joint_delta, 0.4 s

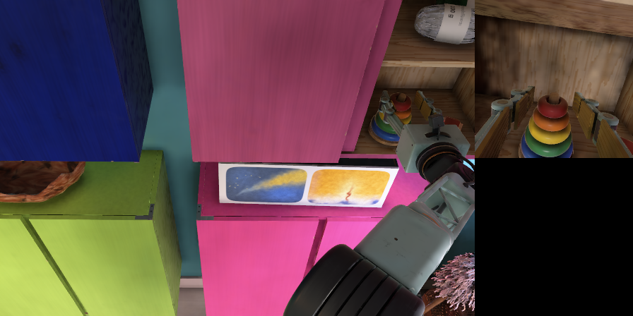R joints 44 37 82 -74 -45 59, 986 -594 425, 99 0 -17, 0 -100 0, 75. Torso joints 255. Base. Camera 149 -157 1149, 66 -1 -75, 0 -100 1

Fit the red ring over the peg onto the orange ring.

R531461564497463478500 B500500500
